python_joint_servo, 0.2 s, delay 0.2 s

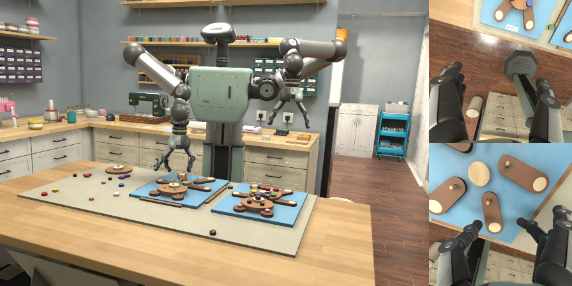R joints 114 17 -126 110 -57 13 -110, 473 -81 926, -1 -1 -100, 33 -94 0, 63, tips 0 -43 145, 23 92 137, 0 37 147, -23 94 136. L joints 167 60 -145 130 -84 35 -125, 373 352 1133, 0 0 -100, 0 -100 0, 126, tips 0 76 145, 23 -74 147, 0 -74 147, -23 -74 147. Torso joints 743. Base. Camera 1864 349 1324, -96 -20 -19, -21 98 4
right.servo_j([1.993, 0.297, -2.192, 1.919, -0.988, 0.228, -1.917])
right.gripper.move(0.063)
right.move_thumb(0.000, -0.043, 0.145)
right.move_index(0.023, 0.092, 0.137)
right.move_middle(0.000, 0.037, 0.147)
right.move_ring(-0.023, 0.094, 0.136)
left.servo_j([2.916, 1.047, -2.527, 2.272, -1.470, 0.603, -2.187])
left.gripper.move(0.126)
left.move_thumb(0.000, 0.076, 0.145)
left.move_index(0.023, -0.074, 0.147)
left.move_middle(0.000, -0.074, 0.147)
left.move_ring(-0.023, -0.074, 0.147)
torso.move(0.743)
base.move(0.000, 0.000, 0.000)

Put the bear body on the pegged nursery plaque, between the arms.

right.servo_j([2.051, 0.474, -2.229, 2.041, -1.017, 0.205, -1.907])
right.gripper.move(0.098)
right.move_thumb(0.000, -0.062, 0.145)
right.move_index(0.023, 0.102, 0.129)
right.move_middle(0.000, 0.056, 0.147)
right.move_ring(-0.023, 0.102, 0.130)
